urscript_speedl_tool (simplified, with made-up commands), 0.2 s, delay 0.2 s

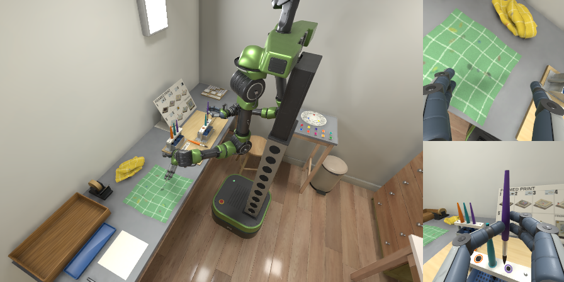R 12 879 1217, -100 0 6, 6 -1 100, 7, tips 0 9 135, 12 34 147, -12 32 147. L -218 956 758, -49 87 9, -5 -14 99, 126, tips 0 75 145, 12 -74 147, -12 -74 147. Base. Camera 1906, 3 69 72, 100 -4 0

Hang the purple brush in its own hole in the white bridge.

right: speedl(in_tool([-0.111, -0.008, -0.005, 0.00, 0.00, 0.00]), a=5)
right: rq_move(255)
right: set_thumb([0.000, 0.000, 0.000])
right: set_index([0.000, 0.000, 0.000])
right: set_middle([0.000, 0.000, 0.000])
left: speedl(in_tool([0.000, 0.000, 0.000, 0.00, 0.00, 0.00]), a=5)
left: rq_move(0)
left: set_thumb([0.000, 0.000, 0.000])
left: set_index([0.000, 0.000, 0.000])
left: set_middle([0.000, 0.000, 0.000])
set_base([0.000, 0.000, 0.00])
